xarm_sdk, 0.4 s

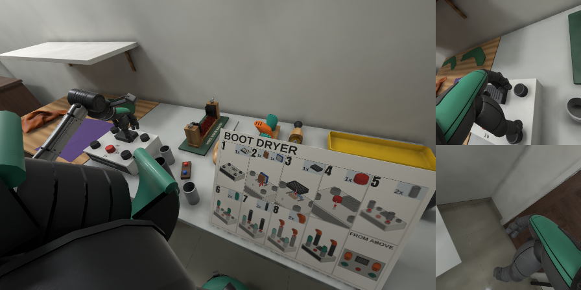R 438 -397 235, -1 1 -100, 82 -57 -1, 68, tips 15 5 124, 23 88 126, 6 88 125, -10 40 66, -21 39 60. L 208 684 154, 0 -1 -100, -55 -84 0, 62, tips 15 -8 124, 24 -85 125, 7 -85 125, -10 -40 66, -21 -39 60. Base. Head 46 38. Camera 117 62 534, 46 57 -68, 71 -69 -10
right.set_servo_cartesian([437.6, -396.6, 234.7, -179.5, -0.1, 54.9])
right.set_gripper_position(606)
right.move_thumb(14.6, 4.7, 124.3)
right.move_index(23.2, 88.4, 125.8)
right.move_middle(6.4, 87.9, 125.2)
right.move_ring(-10.1, 40.2, 66.2)
right.move_little(-21.0, 39.1, 60.0)
left.set_servo_cartesian([207.9, 684.0, 153.9, 179.8, -0.4, -33.2])
left.set_gripper_position(548)
left.move_thumb(15.0, -8.4, 124.1)
left.move_index(23.9, -85.2, 125.3)
left.move_middle(6.6, -85.4, 125.4)
left.move_ring(-10.0, -40.4, 66.0)
left.move_little(-21.5, -38.8, 59.7)
base.move(0.0, 0.0, 0.0)
head.move(46.0, 38.1)

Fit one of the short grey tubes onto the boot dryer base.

right.set_servo_cartesian([437.3, -396.6, 234.4, -179.5, -0.1, 54.9])
right.move_thumb(14.6, 5.0, 124.3)
right.move_index(23.2, 88.6, 125.8)
right.move_ring(-10.1, 40.2, 66.3)
right.move_little(-20.7, 39.1, 60.1)
left.set_servo_cartesian([253.6, 608.3, 134.0, 180.0, -0.5, -30.1])
left.set_gripper_position(544)
left.move_thumb(15.0, -8.5, 124.2)
left.move_index(24.1, -84.7, 125.3)
left.move_middle(6.8, -84.7, 125.4)
left.move_ring(-10.0, -40.4, 66.2)
left.move_little(-20.8, -38.8, 59.2)
base.move(0.0, 0.1, 0.0)
head.move(45.9, 38.1)
